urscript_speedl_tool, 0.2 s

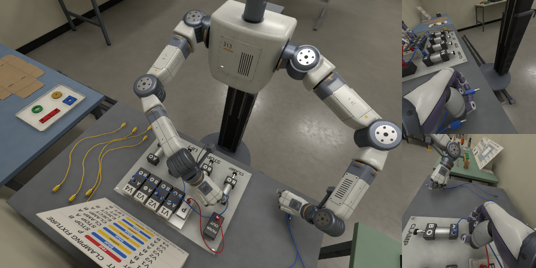R 86 763 261, 27 94 21, 61 0 -79, 21, tips 15 22 124, 15 72 125, 7 44 74, -10 40 66, -21 40 59. L 394 866 285, 22 89 39, 87 0 -49, 2, tips 18 -33 107, 18 -57 108, 6 -43 67, -10 -40 60, -21 -40 54. Base. Camera 897, 3 82 57, 100 -3 0

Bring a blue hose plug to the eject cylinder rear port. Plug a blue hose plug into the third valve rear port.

speedl(in_tool([0.002, -0.009, -0.004, -0.03, 0.00, 0.07]), a=5) # right
rq_move(201) # right
set_thumb([0.000, 0.000, 0.000]) # right
set_index([0.000, 0.000, 0.000]) # right
set_middle([0.000, 0.000, 0.000]) # right
set_ring([0.000, 0.000, 0.000]) # right
set_little([0.000, 0.000, 0.000]) # right
speedl(in_tool([-0.013, 0.065, -0.198, 0.01, -0.44, -0.04]), a=5) # left
rq_move(255) # left
set_thumb([0.000, 0.000, 0.000]) # left
set_index([0.000, 0.000, 0.000]) # left
set_middle([0.000, 0.000, -0.005]) # left
set_ring([0.000, -0.002, -0.008]) # left
set_little([0.000, 0.001, -0.005]) # left
set_base([0.000, 0.000, 0.00])
